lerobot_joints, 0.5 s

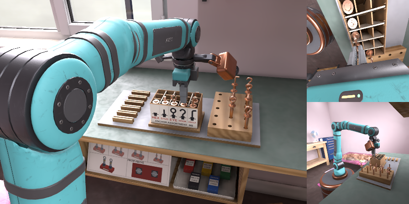R joints 13 6 98 0 76 83, 698 -143 132, 0 0 -100, 100 -9 0, 5. Base. Camera -90 -241 613, 82 21 -53, 21 -98 -6
{"j1.pos": 12.6, "j2.pos": 6.0, "j3.pos": 97.9, "j4.pos": 0.0, "j5.pos": 76.0, "j6.pos": 82.5, "grip.pos": 5, "forward.pos": 0.0, "left.pos": 0.0, "turn_left.pos": 0.0}

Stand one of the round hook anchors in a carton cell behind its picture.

{"j1.pos": 12.7, "j2.pos": 6.1, "j3.pos": 98.2, "j4.pos": 0.1, "j5.pos": 75.7, "j6.pos": 82.9, "grip.pos": 20, "forward.pos": -0.1, "left.pos": 0.1, "turn_left.pos": 0.0}
